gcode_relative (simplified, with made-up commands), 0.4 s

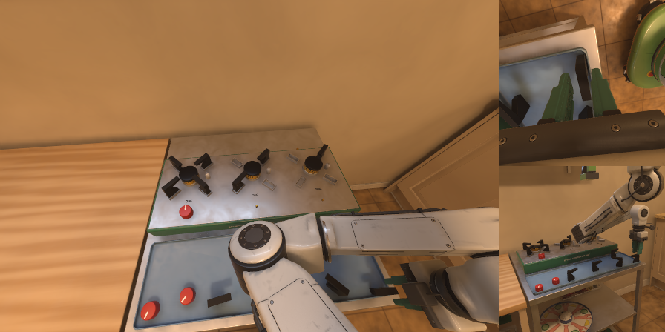R 565 -125 857, 0 0 -100, -97 -24 0, 27. Base. Head 10 54. Camera 514 208 1328, 58 10 -81, 17 -98 0

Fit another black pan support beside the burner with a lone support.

G91 G1 X-0.5 Y0.1 Z-24.1
